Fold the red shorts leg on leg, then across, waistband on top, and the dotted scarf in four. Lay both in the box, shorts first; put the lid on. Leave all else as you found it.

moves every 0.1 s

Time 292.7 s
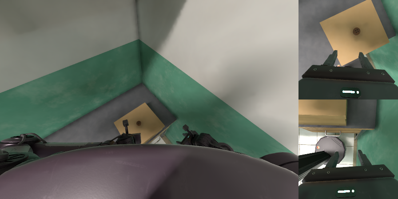C558 R556680281476594524572500570061e569606187 L476660281496593536599500511069e390594257 E500558

L499499493e499497506
L500500496499501500500e502500504
L497498485e500490516
L494496474500501500500
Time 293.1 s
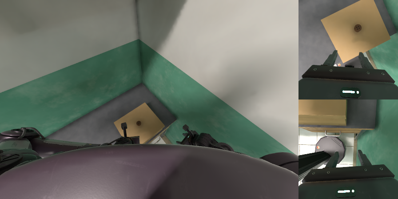C558 R556680281476594524572500570061e569606187 L475659276497593535599500510069e390591262 E500558

L493496480
hold
hold
hold
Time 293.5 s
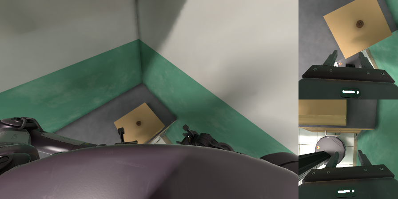C558 R556680281476594524572500570061e569606187 L474658272497593536600500510069e390586268 E500558

hold
hold
hold
L501501499
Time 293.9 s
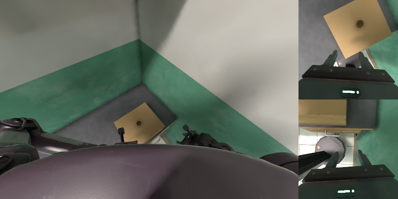C558 R556680281476594524572500570061e569606187 L474658272497593536600500510069e390587268 E500558

hold
hold
hold
hold
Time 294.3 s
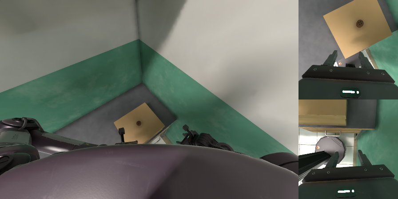C558 R556680281476594524572500570061e569606187 L474659272497593536600500510069e390587268 E500558

L500499499
hold
hold
hold
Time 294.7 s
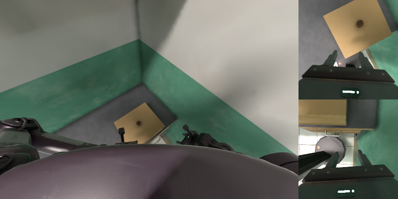C558 R556680281476594524572500570061e569606187 L474659272497593536600500510069e390587268 E500558

done
